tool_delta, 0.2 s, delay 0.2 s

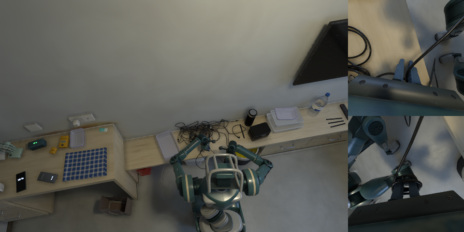R 316 1937 642, -17 89 -41, 24 44 86, 14. L 180 1983 793, 32 94 -13, -36 0 -93, 12. Base. Camera 1998, -6 86 50, 100 7 0

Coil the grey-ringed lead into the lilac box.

R592407478540550476486 L496498498498512505499 B500500500
